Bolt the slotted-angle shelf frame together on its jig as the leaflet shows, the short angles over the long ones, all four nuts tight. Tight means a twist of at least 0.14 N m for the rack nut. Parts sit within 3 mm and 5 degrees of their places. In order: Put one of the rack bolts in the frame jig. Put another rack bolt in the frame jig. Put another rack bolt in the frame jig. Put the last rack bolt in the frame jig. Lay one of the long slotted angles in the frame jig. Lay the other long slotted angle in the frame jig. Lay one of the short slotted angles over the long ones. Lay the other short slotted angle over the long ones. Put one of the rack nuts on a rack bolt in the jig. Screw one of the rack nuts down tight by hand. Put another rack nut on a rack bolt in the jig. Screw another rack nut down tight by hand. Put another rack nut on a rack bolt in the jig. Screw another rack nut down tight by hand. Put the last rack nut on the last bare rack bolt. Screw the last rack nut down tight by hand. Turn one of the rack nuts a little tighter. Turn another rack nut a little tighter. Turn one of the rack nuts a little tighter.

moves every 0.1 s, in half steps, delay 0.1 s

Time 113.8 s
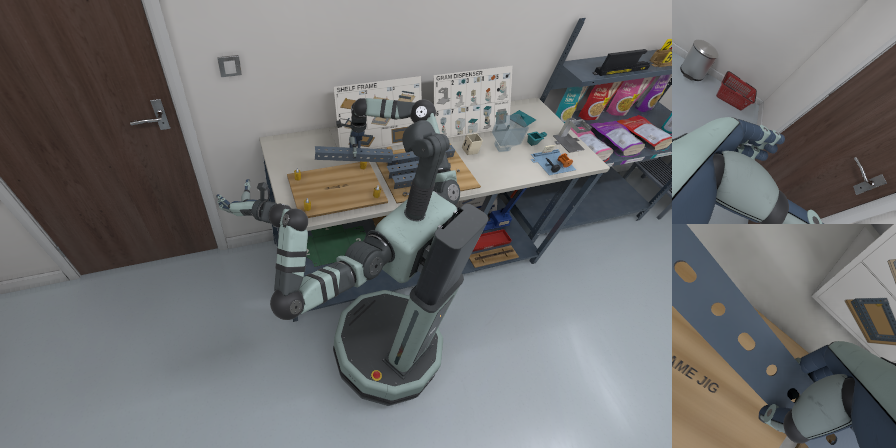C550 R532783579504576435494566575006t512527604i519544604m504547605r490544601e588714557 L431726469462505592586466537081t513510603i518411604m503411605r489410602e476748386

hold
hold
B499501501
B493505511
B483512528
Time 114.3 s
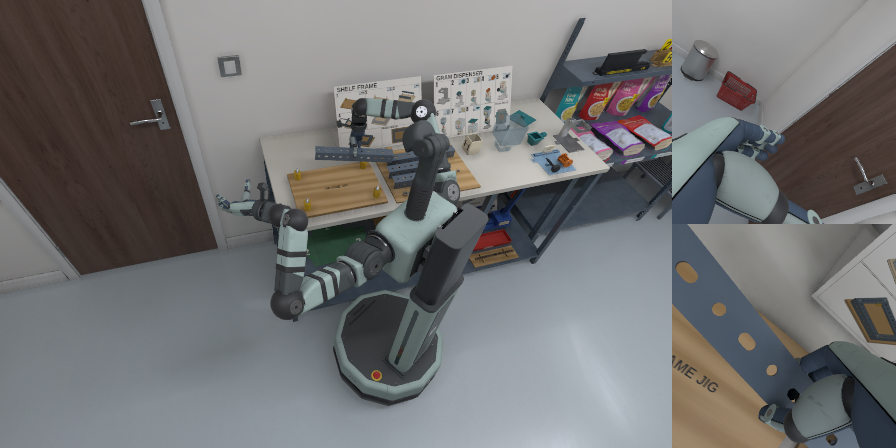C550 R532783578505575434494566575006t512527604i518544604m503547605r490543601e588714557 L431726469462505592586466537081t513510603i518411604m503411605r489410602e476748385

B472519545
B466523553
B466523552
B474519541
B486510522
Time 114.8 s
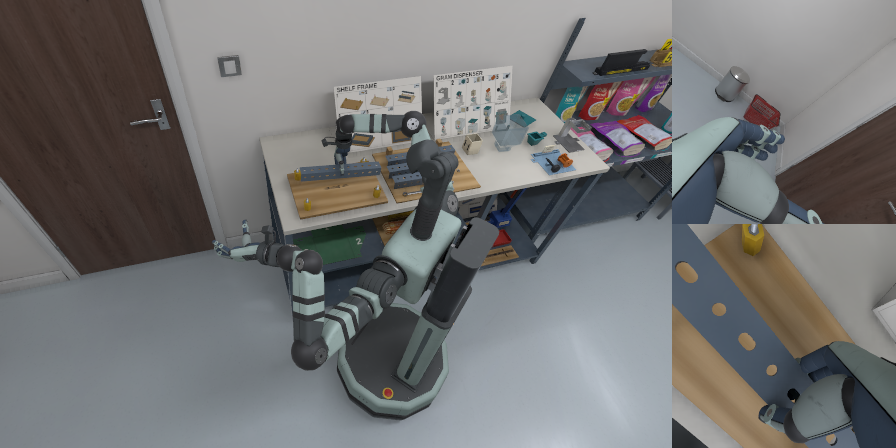C550 R516782548516576437481565574006t512527604i518544604m503547605r490543601e577713540 L436726423447504585579466551081t513510603i518411604m503411605r489410602e492749353

hold
Rt505531484m501491496
hold
hold
hold
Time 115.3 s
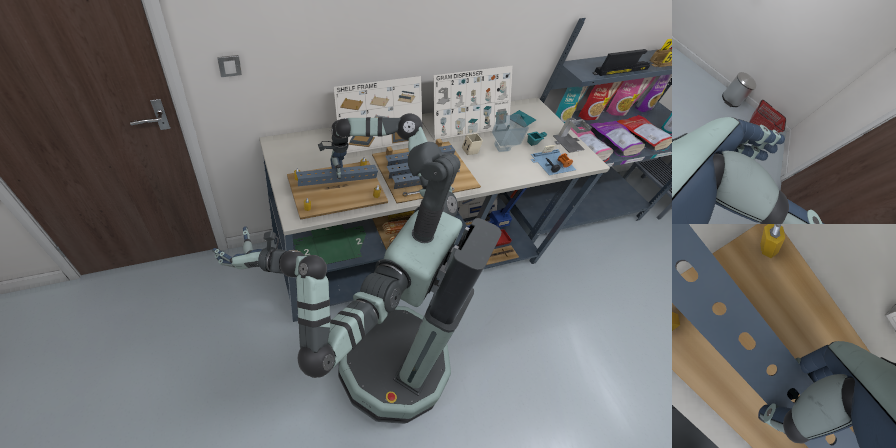C550 R514783547517575436480566572006t512528604i519544604m504547605r490543601e574714536 L436726421445505583578466553081t513510603i518411604m503411605r489410602e497748346

hold
hold
hold
hold
R505496497
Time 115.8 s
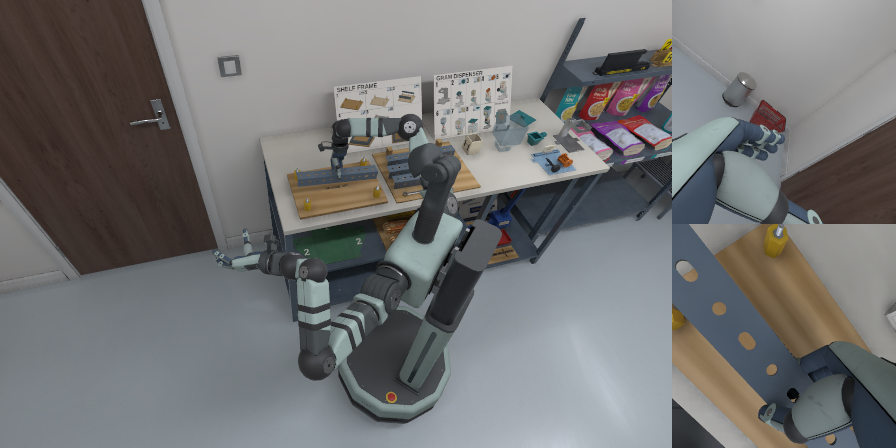C550 R514783546517575437480566573006t512527604i519544604m504547605r490543601e574714536 L437726419445505583578466553081t513510603i518411604m503411605r489410602e497748346

R512500482501500496500
R522506466502500491500
R525512459503498490500
R527518457500498490500
R522528464
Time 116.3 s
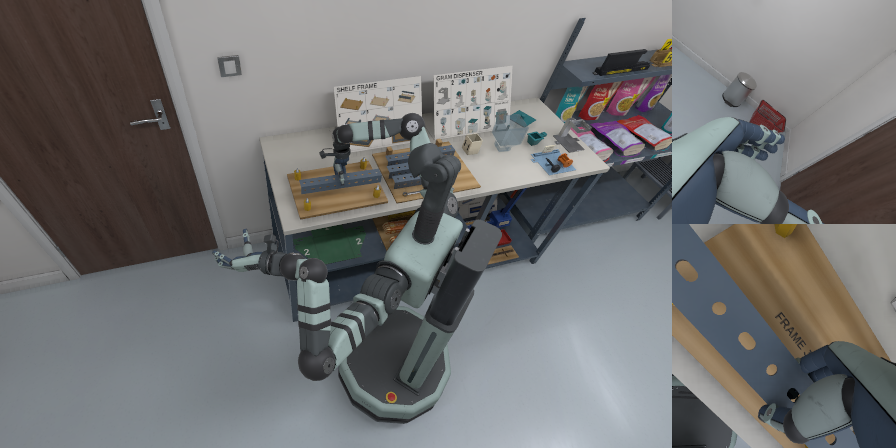C550 R519786537523575438484566573006t512527604i519544604m504547605r490543601e575713535 L437726419445505583578466553081t513510603i518411604m503411605r489410602e497748346

R516536474500500497500
R511538486
R507536495
R503530500
R502524504
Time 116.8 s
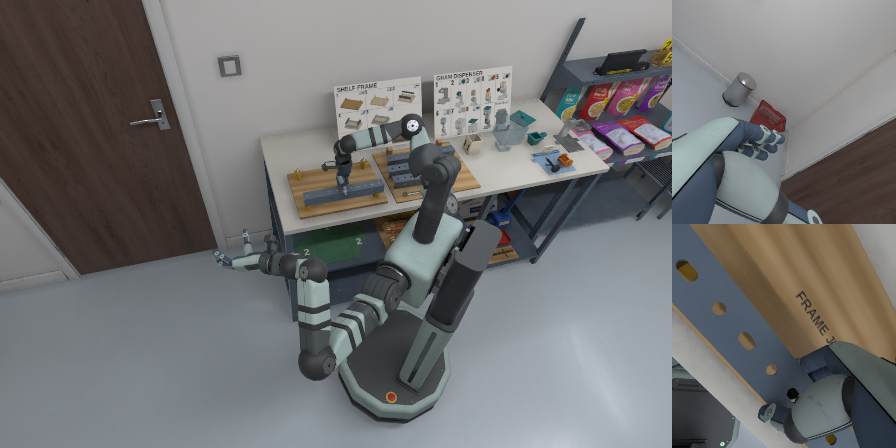C550 R521796534524574437485566573006t512527604i519544604m504547605r490543601e576717540 L437726419445505583578466553081t513510603i518411604m503411605r489410602e497748346

R502512504
R503502503
hold
hold
R502498501506500502500
R502502501509500502500
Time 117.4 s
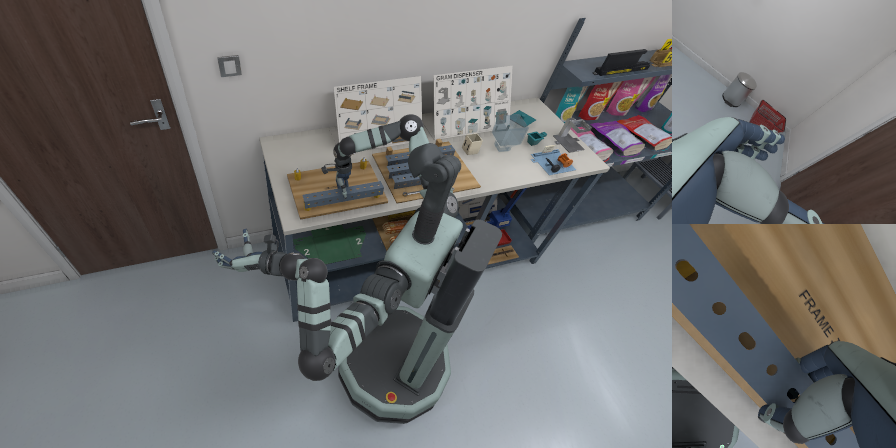C550 R521798534524574437485566573006t512527604i519544604m504547605r490543601e575718540 L437726419445505583578466553081t513510603i518411604m503411605r489410602e497748346

R501504498507500501500
R503508500
R503510500
R503512503
R502514501
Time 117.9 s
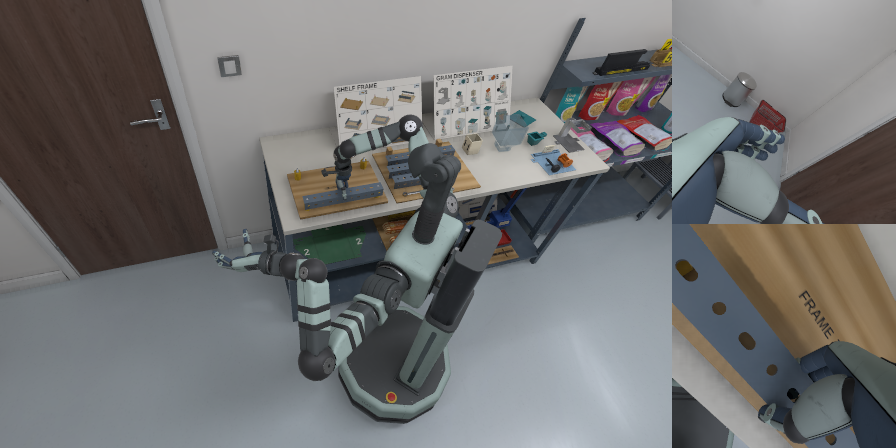C550 R521801534523577441484563576006t512527604i519544604m504547605r490543601e575718540 L437726419445505583578466553081t513510603i518411604m503411605r489410602e497748346

R503514500
R503508500
hold
hold
R502498501499500502500t502517494i499496498m500496498r500499500
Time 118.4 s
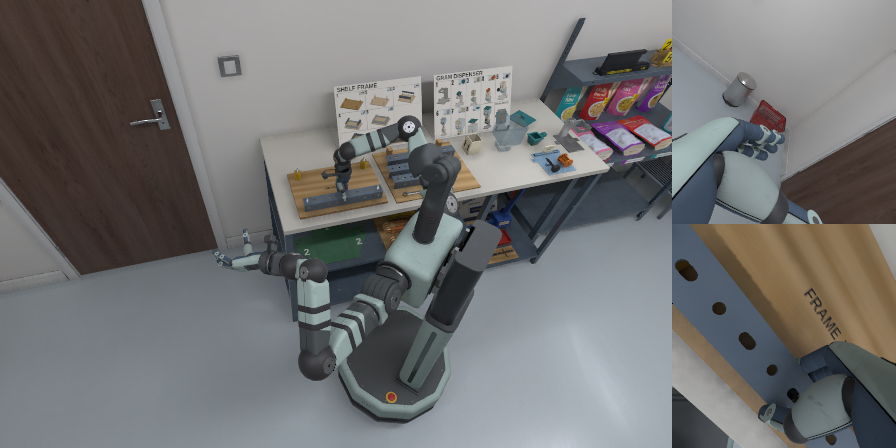C550 R521804534523577441484563576006t512527604i519544604m504547605r490543601e574719541 L437726419445505583578466553081t513510603i518411604m503411605r489410602e497748346

R502498501499500504500t499500500i500499500m500499500r500499500
R502496504499502504500t500499500i500501500m500501500r500501500
R502496504499502504500
R500496503499500507500t500501499i500501500m500502500r500502500
R500496503498500509500t500500499i500502500m500502500r500502500
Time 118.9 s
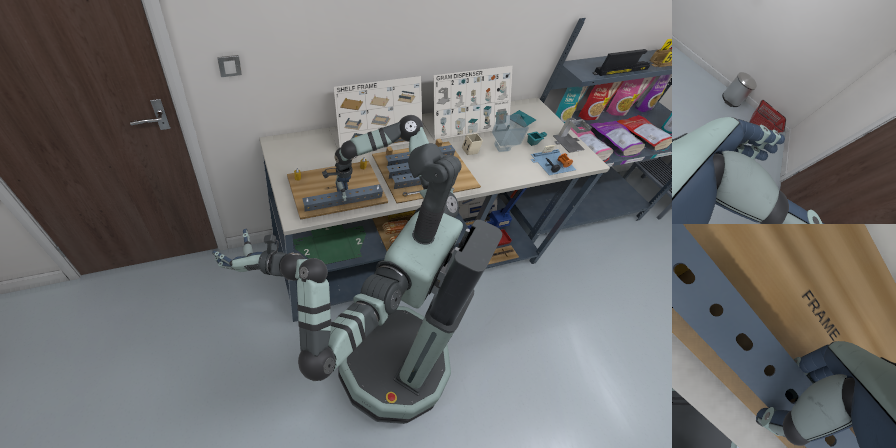C550 R520803535520578440482563576010t512524604i519546604m504548605r490544601e577720543 L437726419445505583578466553081t513510603i518411604m503411605r489410602e497748346

R501494506498500506500t500497499i501506500m500506500r500506500
R501494506499500504500t501493500i500512501m500510500r500513501
R502496504499500504500t501490500i499516501m500512500
R503498503499500504500t501487500i499514501m500513500r500513501
R500494510t500494501r500510500
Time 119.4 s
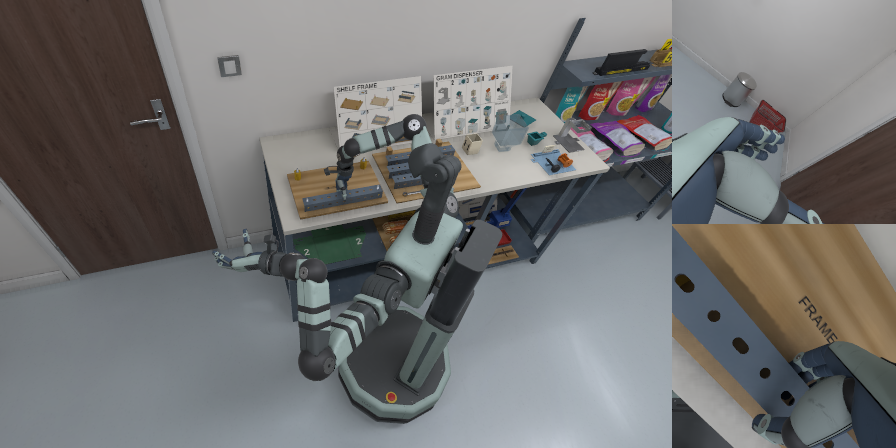C550 R520802536516578439479563575030t513516604i518559605m504559605r490556602e579720544 L437726419445505583578466553081t513510603i518411604m503411605r489410602e497748346

R496488517r499509500
R496484525t500502500
R496480527t500502500
R496470520r500501500
R500460513
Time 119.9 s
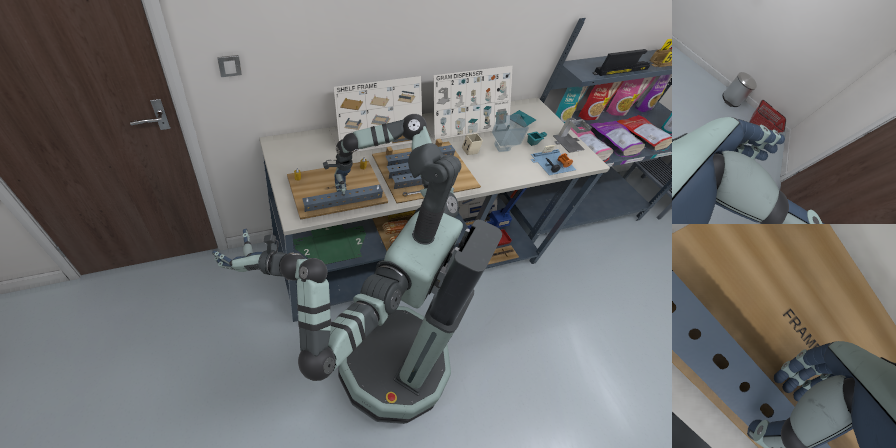C550 R518798541516578439479563575040t513513604i518565605m504566605r489566602e579719543 L437726419445505583578466553081t513510603i518411604m503411605r489410602e497748346

R501454506
R502456501
R502472501
R502490501
hold
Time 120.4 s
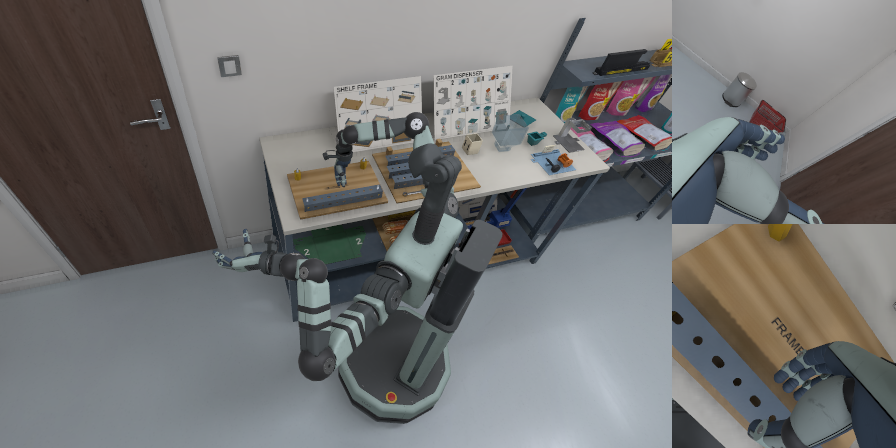C550 R518789542516578439479563575040t513513605i518565605m504566605r489566602e579715540 L437726419445505583578466553081t513510603i518411604m503411605r489410602e497748346

hold
hold
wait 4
R509486505
R520472513
R539478529
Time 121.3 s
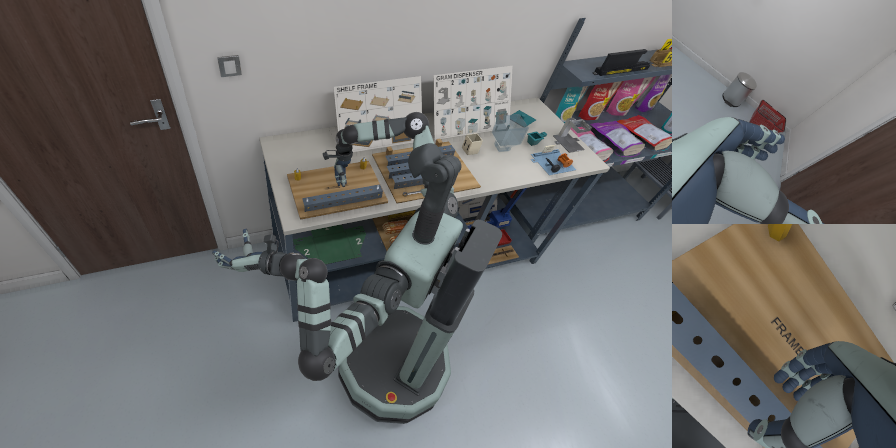C550 R518788543516578439479563575040t513513605i518565605m504566605r489566602e580714539 L437726419445505583578466553081t513510603i518411604m503411605r489410602e497748346

R559492542e545502521
R576498559
R587500567
R591500568
R591500568
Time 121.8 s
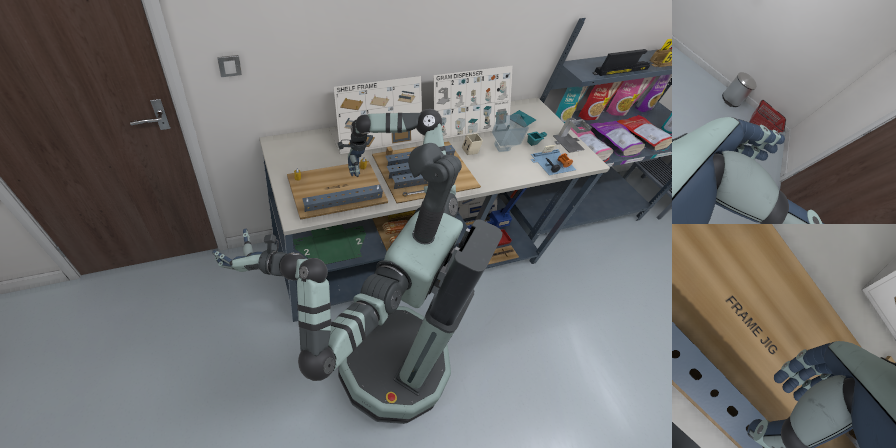C550 R534785555516578439479563575040t513513605i518565605m504566605r489566602e593714543 L437726419445505584578466553081t513510603i518411604m503411605r489410602e497748346

R590500570e550500502
R588500569e542498498
R590498567500498500500e537502502
R590500567e530506504
R590500570500500500500
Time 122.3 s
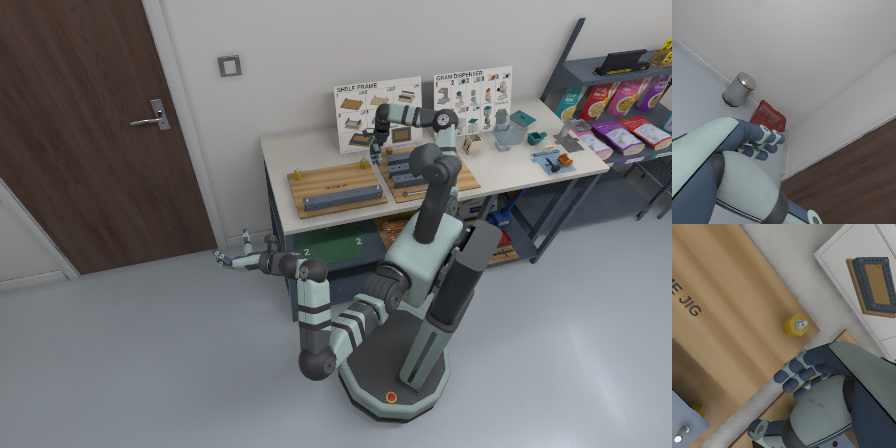C550 R561785576516578439478563574040t513513605i518565605m504566605r489566602e608715545 L437726419445505583578466553081t513510603i518411604m503411605r489410602e497748346

R588500569
R590500567
R590500567
R590500567
R588500569
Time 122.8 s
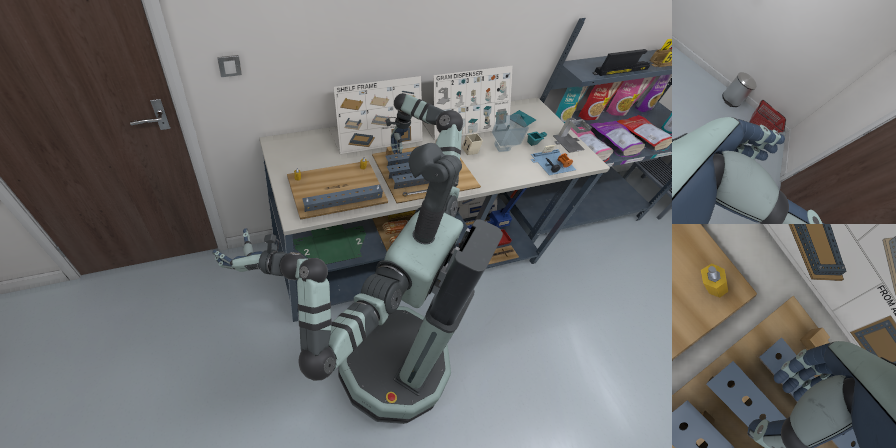C550 R582786593515577439479563574040t513513605i518565605m504566605r489566602e610717547 L437726419445505583578466553081t513510603i518411604m503411605r489410602e497748346

R587500567
R585500566
R574506555502498501500
R560514543
R540526527
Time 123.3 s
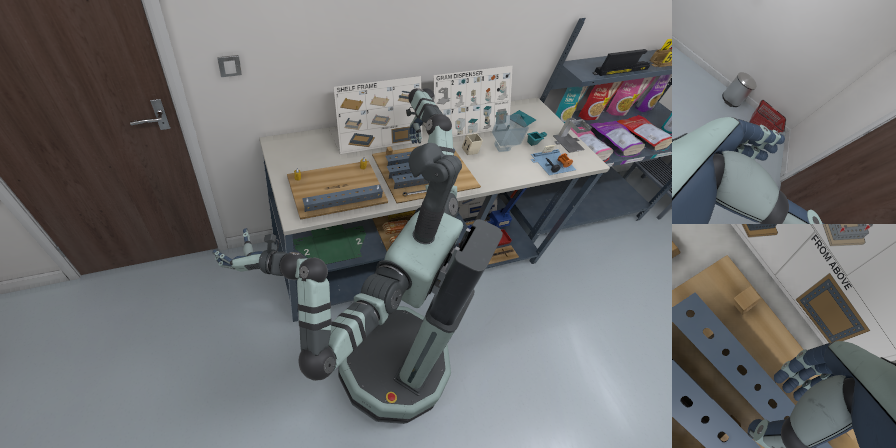C550 R605786610516577439478563574040t513513605i518565605m504566605r489566602e604726554 L437726419445505583578466553081t513510603i518411604m503411605r489410602e497748346

R520534511
R506524502
R501508498
hold
hold
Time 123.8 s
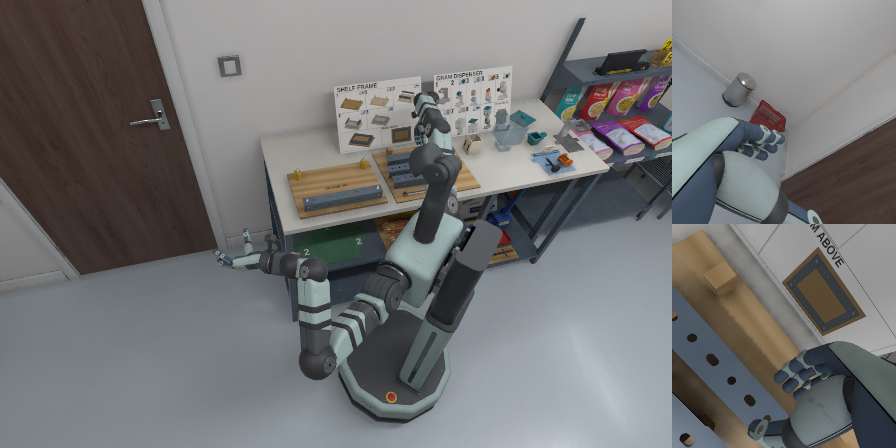C550 R610793614516578439478563574040t513513605i518565605m504566605r489566602e606732557 L437726419445505583578466553081t513510603i518411604m503411605r489410602e497748346

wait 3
R500498497
hold
R500498497
hold
hold
R500514497
R499530494500502497500
R499538492
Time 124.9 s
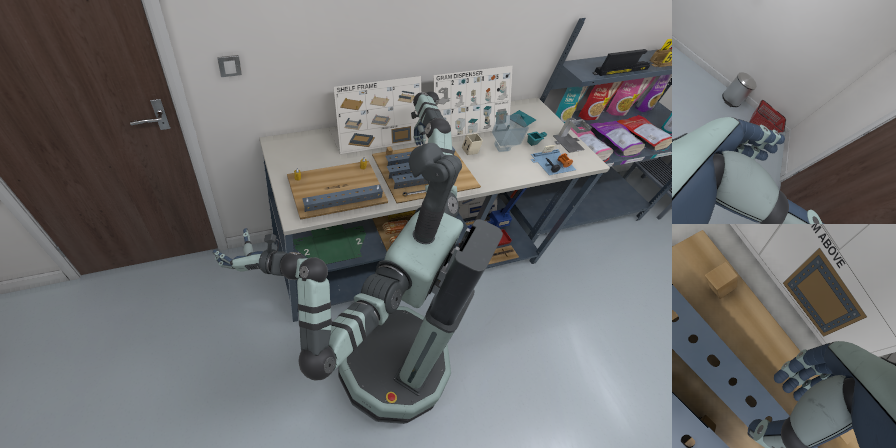C550 R610794614516578439478563574040t513513605i518565605m504566605r489566602e606732556 L437726419445505583578466553081t513510603i518411604m503411605r489410602e497748346

R500538487
R504532480
R507524472500500500500
R508516471
R506510474
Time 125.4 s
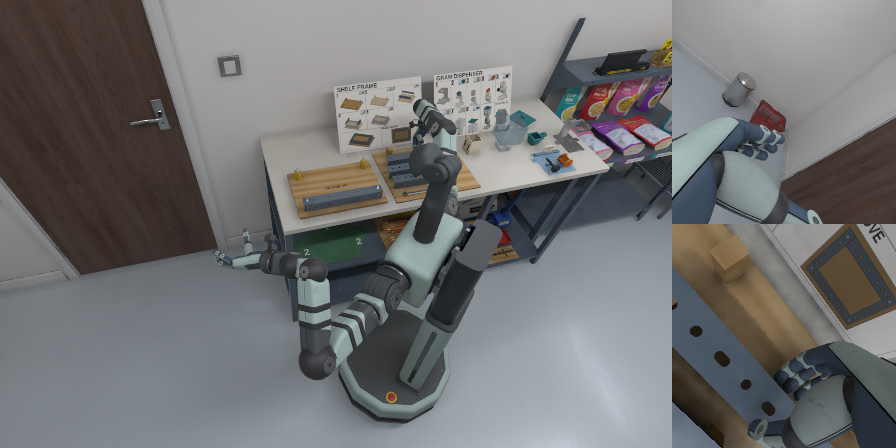C550 R610803609516577439479564574040t513513605i518565605m504566605r489566602e614731555 L437726419445505583578466553081t513510603i518411604m503411605r489410602e497748346

R504506483
hold
hold
hold
R503500497t500504500i500497501m500497501r500497500
R504500495498500499500t500505500i500496501m500496501r500495500
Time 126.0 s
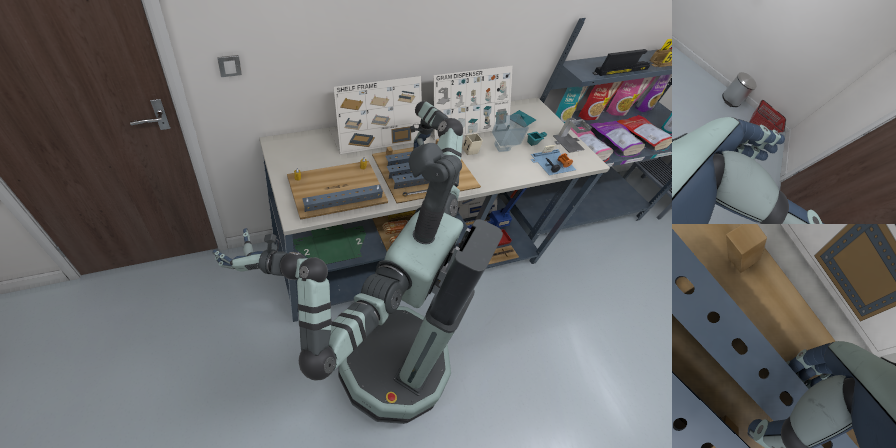C550 R611805607516577439479564574040t513513605i518565605m504566605r489566602e617730554 L437726419445505583578466553081t513510603i518411604m503411605r489410602e497748346

R504502495t500505500i500496500m500496500e498510506
R501502496t500505500i500494500m500495500r500495500
R502502494499500502500t500504500i500494500m500494500r500495500
R502502494497500500500t500504500
R502502494t500504500i500494500m500495500r500495500
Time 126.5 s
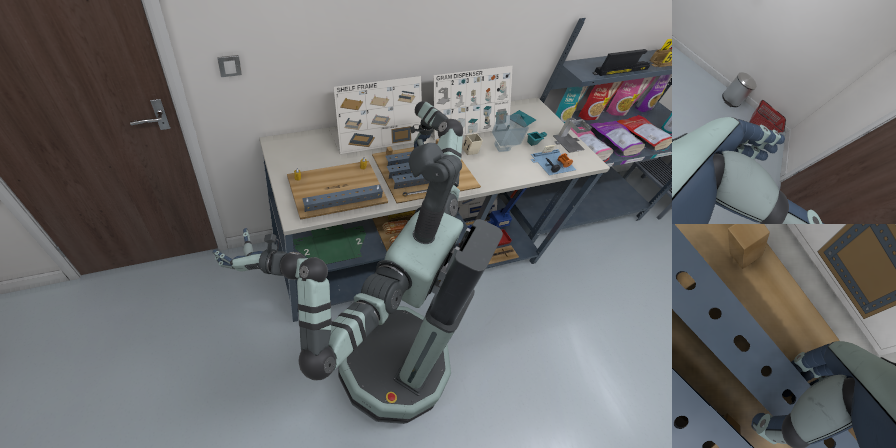C550 R611806606517576438479564574027t513519605i518558606m504559605r489560602e617732555 L437726419445505583578466553081t513510603i518411604m503411605r489410602e497748346

R501500496t499504500i500493500m500494500r500495500
R502502494t499505500m500494500
R502502494497500500500t500505500i500493500m500494500r500495500
Rt500505500i500499500m500494500r500495500
Rt500501500m500494500
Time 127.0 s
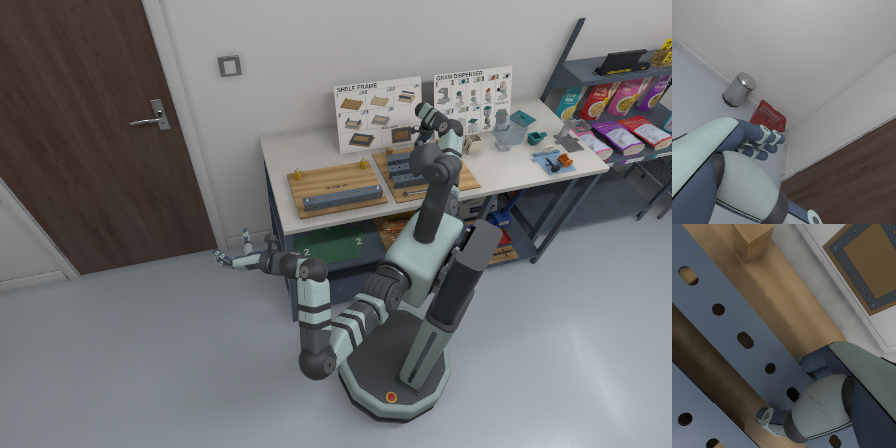C550 R612806605517575436480566572012t512525605i518550606m504550606r489552602e617732555 L437726419445505583578466553081t513510603i518411604m503411605r489410602e497748346

Rm500496499r500495500
Rt501513496i499490497m500497498r500493500
Rt503524491i499483494m500494496r500493500
Rt504532485i498480491m500492495
Ri498485493m500491495r501495498
